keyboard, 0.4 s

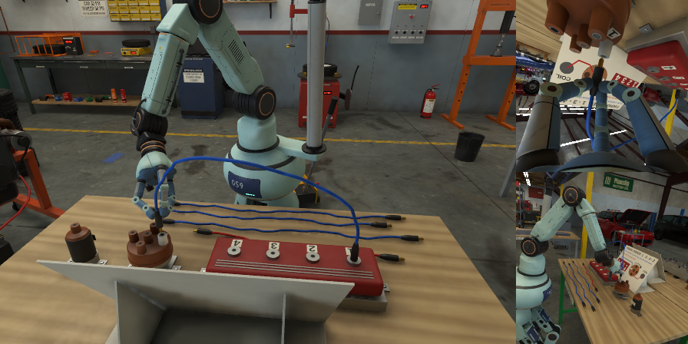R -220 391 593, 28 56 -78, 96 -19 21, 7, tips 0 -23 145, 5 0 146, -5 2 147. Base. Camera 555, 0 44 90, 100 1 0

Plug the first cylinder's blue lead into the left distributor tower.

> f8 z9
